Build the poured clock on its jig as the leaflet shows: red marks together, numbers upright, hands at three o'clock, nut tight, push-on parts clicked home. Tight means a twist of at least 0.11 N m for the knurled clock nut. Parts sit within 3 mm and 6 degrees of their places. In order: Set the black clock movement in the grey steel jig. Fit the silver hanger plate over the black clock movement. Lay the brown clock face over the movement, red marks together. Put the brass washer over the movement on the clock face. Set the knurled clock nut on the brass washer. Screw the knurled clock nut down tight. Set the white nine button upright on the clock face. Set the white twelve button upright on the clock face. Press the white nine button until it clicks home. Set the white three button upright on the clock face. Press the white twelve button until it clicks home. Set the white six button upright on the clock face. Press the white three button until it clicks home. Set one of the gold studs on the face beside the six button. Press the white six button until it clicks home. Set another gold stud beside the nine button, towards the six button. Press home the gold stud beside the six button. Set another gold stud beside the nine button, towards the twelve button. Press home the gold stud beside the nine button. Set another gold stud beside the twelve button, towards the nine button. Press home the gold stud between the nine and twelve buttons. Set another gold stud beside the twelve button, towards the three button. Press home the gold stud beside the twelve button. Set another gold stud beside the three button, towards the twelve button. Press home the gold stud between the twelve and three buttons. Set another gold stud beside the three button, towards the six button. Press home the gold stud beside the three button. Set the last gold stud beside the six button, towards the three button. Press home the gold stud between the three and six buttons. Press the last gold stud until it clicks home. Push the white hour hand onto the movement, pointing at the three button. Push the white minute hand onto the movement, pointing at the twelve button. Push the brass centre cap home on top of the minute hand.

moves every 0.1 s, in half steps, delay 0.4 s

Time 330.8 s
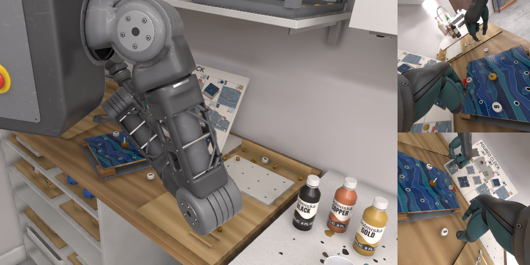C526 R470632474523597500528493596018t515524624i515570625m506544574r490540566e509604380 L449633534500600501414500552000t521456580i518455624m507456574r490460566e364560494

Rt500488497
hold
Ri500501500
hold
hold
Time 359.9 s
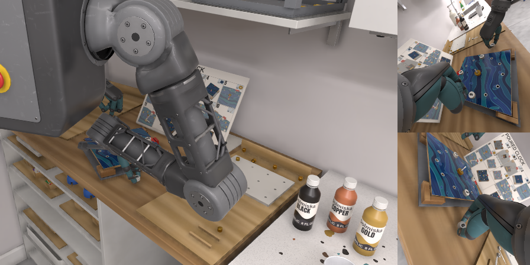C526 R459652468526596491523503597008t515530625i515562626m507545562r490543556e512603389 L428632530500600500405500530000t521456580i517453624m507456574r490460566e336558492

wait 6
R500502500t501506499i501495499
Rt500501500i500499500
Rt500498500i500502500
R500498500t500496500i499504500
R500486500t501493499i500508499m500500502r500499502
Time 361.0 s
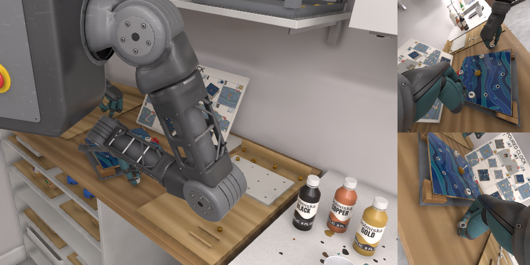C526 R459654468526596491523503597008t515530625i515562626m507545562r490543556e512603389 L428632530500600500405500530000t521456580i517453624m507456574r490460566e336558492

R500472500m500499507r500498506
R500454500502500501500t500497500i500504500m500499505r500497507
R500440500500500503500m500500506r500498506
R502430501500498503500m500500506r500499505
R503430500500498503500t500501500i500499500e510496513
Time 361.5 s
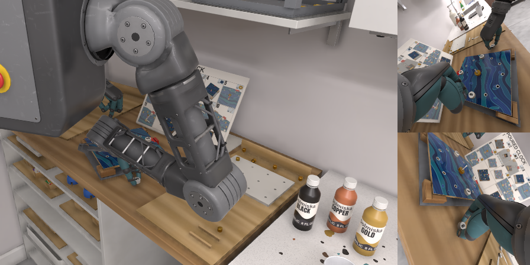C526 R459653468526596491523503597014t515526625i515566626m507545563r490543556e512603389 L428632530500600500405500530000t521456580i517453624m507456574r490460566e336558492

R503442500502498504500
R503458500502496504500
R503478500m499500501
hold
hold
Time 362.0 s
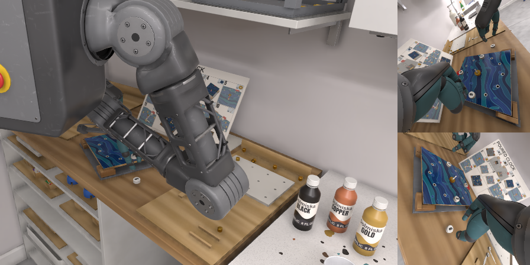C526 R459638468524597492522502598019t515523625i515570626m507544573r490540565e513603390 L428632530500600500405500530000t521456580i517453624m507456574r490460566e336558492

hold
Rt500499500i500502500
Rt500492501i500510501
Rt499479502i499523501
R500500500499500502500t500470500i500530499
Rt500472497i500525497
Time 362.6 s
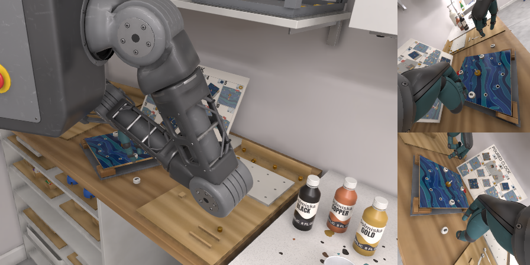C526 R460632468522597494520502598018t515524624i515570626m506543574r490540566e515602391 L428632530500600500405500530000t521456580i517453624m507456574r490460566e336558492

hold
hold
hold
hold
hold
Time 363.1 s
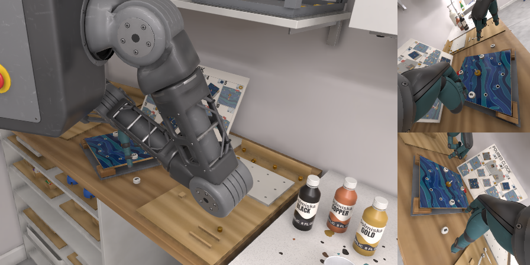C526 R460632468521597493520503598066t515493624i515603625m506544574r490540566e515602391 L428632530500600500405500530000t521456580i517453624m507456574r490460566e336558492

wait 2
R501500498502498504500t500515501i500489501
R504502498502494507500t500517499
R507504498503490512500t500516496i500487500
R510508497504488518500t500511490i500487490
R514516495505486524500t501511484i500486484
R515522496504484528500t501512487i501489484
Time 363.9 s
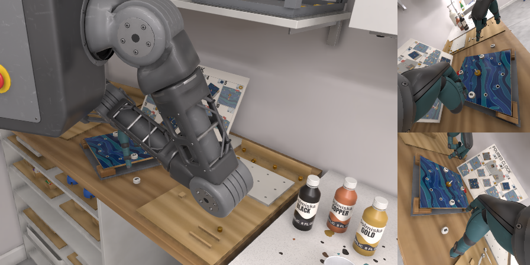C526 R460632468521598494520502598068t515491623i515603625m506544574r490540566e515602390 L428632530500600500405500530000t521456580i517453624m507456574r490460566e336558492

R515528496504482528500t501512492i501491491
R512536497502482527500t500503497i501497497
R511544496502484524500t501504499i501496499
R510548497500488520500t500500499i500499499
R507546498500492513500t500503499i500496499m500500498r500501498
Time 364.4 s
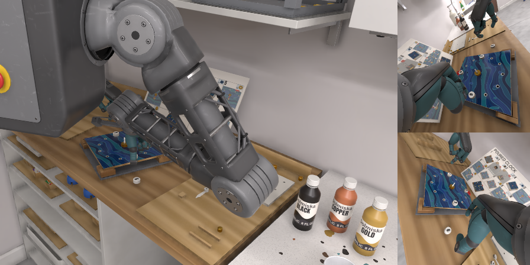C526 R462635467504600498508501600031t516515609i515579611m506544574r490540566e527594383 L428632530500600500405500530000t521456580i517453624m507456574r490460566e336558492

R504540498501496508500t500498500i500499500m501500500r500500501
R501530498t500501500i500497500m500500499r500501500
R500520500t500501501i500499501m500500501r500500501
R499510502t500501500i500498500
Ri500500501
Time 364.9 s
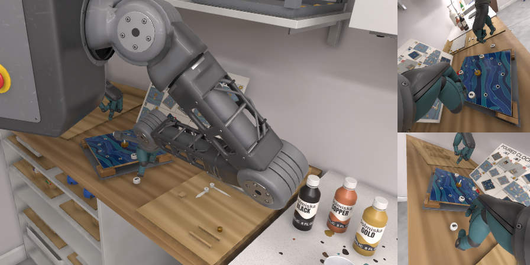C526 R464646466486599499496501600022t516521606i517573607m506544574r490540565e536585378 L428632530500600500405500530000t521456580i517453624m507456574r490460566e336558492

Rt500501500
hold
R500500500
hold
Ri500500499
hold
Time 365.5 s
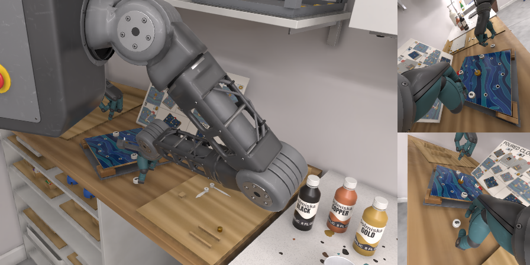C526 R464651466484599499495500600020t516523606i517571608m506544574r490540566e535586377 L428632530500600500405500530000t521456580i517453624m507456574r490460566e336558492

hold
R495508504
R490516507
R486522509e486516512
R485524506
R488522503
R490516500
R494510501
hold
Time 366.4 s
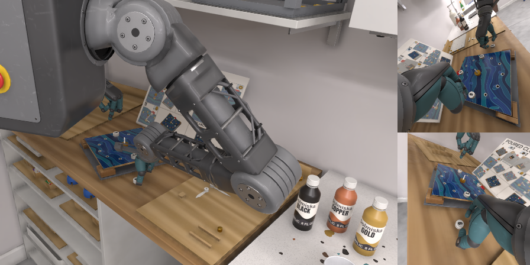C526 R462654467484599499495500600020t516523606i517571607m506544574r490540566e533588378 L428632530500600500405500530000t521456580i517453624m507456574r490460566e336558492

R500500500
hold
hold
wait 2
Rt501505500i500495501
R502502501
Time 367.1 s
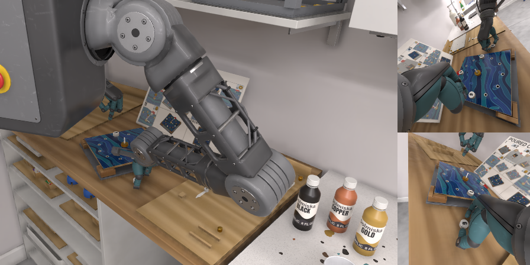C526 R460657468484599499495500600020t516523606i517571607m506544574r490540566e531590379 L428632530500600500405500530000t521456580i517453624m507456574r490460566e336558492

Ri501495500
Ri501494500
Ri501494500
Rt500497500
Rt500498500i500499500
Rt500502499i500498498m500500499
Rt501506498i501495497m500500497r500500497
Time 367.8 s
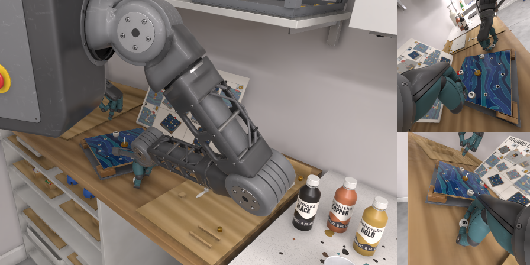C526 R460657468484599499495500600011t517528607i518564608m506544574r490540566e531590379 L428632530500600500405500530000t521456580i517453624m507456574r490460566e336558492

hold
Rt500504499m500500497r500500497
Rm500500497r500500497
R500498500m500500497
R500490500m500500497r500500497
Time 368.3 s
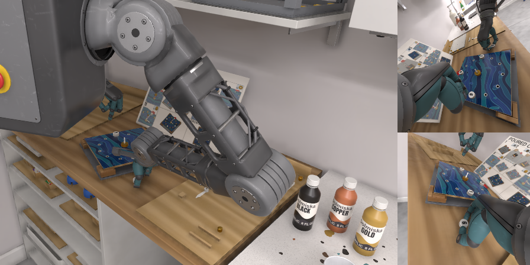C526 R460657468484599499495500600009t518529606i518561607m506544572r490541564e531590379 L428632530500600500405500530000t521456580i517453624m507456574r490460566e336558492

R497478500
R492466507m500500497r500501497
R482458517
R464456531m500500497r500501498
R449460544
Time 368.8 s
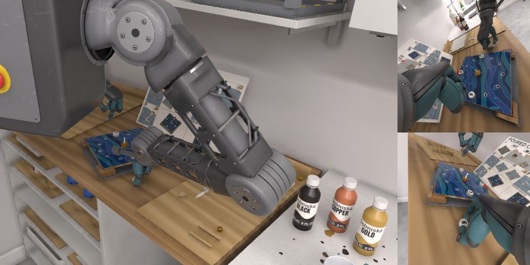C526 R460656468484599499495500600008t518530607i518562608m506544568r490541560e531590379 L428632530500600500405500530000t521456580i517453624m507456574r490460566e336558492

R432468557m500501498r500501498
R426478565
R422488567e429542574
R422494567
R428500563
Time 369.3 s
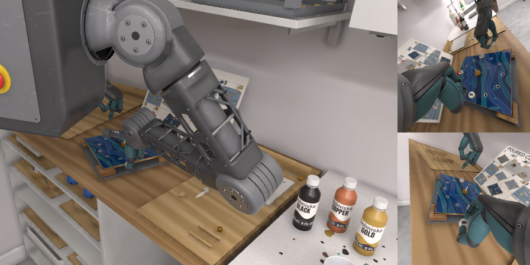C526 R452646475484599499495500600008t518530607i518562608m506544564r490542557e527594384 L428632530500600500405500530000t521456580i517453624m507456574r490460566e336558492

R434506558
R447510548
R457514538
R472516524
R484514515
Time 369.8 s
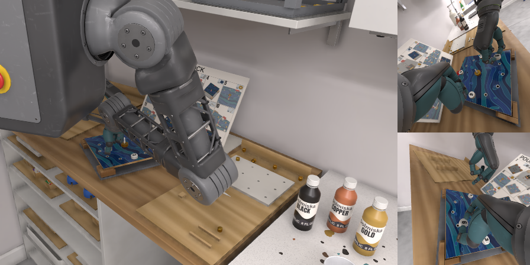C526 R433644492484599499495500600009t518530607i518562608m506545563r490543555e509604402 L428632530500600500405499530000t521456580i517453624m507456574r490460566e336558492

R495510506
hold
R500500500
hold
hold
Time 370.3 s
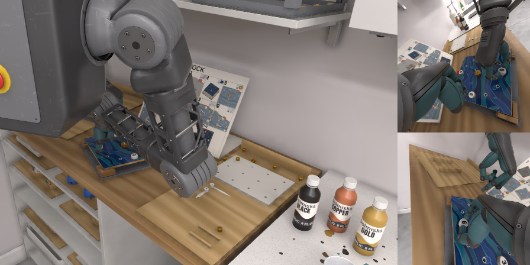C526 R425647500484599499495500600009t518530607i518562608m506545563r490543555e499606411 L428632530500600500405500530000t521456580i517453624m507456574r490460566e336558492

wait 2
R503504500500498500500
R503506500500496500500
R503506500500496500500
hold
R500504500
R499506502
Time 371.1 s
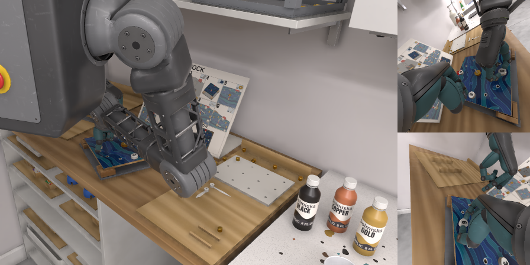C526 R425648500484599499495500600009t518530607i518562608m506545563r490543555e499606411 L428632530500600500405500530000t521456580i517453624m507456574r490460566e336558492

R500508500
R500506500
hold
hold
hold
